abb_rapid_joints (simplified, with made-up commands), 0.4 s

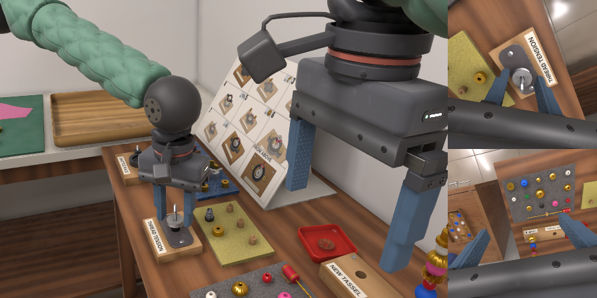R joints 118 39 -91 112 -64 97 -105, 636 -85 266, 0 0 -100, 0 100 0, 110. L joints 125 56 -122 128 104 -76 111, 599 244 51, 0 0 -100, -72 69 0, 41. Torso joints 467. Camera 424 -275 447, 41 80 -43, 90 -44 4
T_ROB_R: MoveAbsJ [117.5,38.9,-90.6,112.2,-64.1,97.1,-105.2], v10, fine, tool0;
T_ROB_R: g_MoveTo 110.0;
T_ROB_L: MoveAbsJ [125.1,55.6,-122.5,127.9,103.6,-76.5,111.3], v10, fine, tool0;
T_ROB_L: g_MoveTo 41.1;
Set_torso [467.0];

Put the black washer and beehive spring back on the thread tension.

T_ROB_L: MoveAbsJ [126.8,55.8,-120.6,127.2,106.3,-79.0,110.5], v80, fine, tool0;
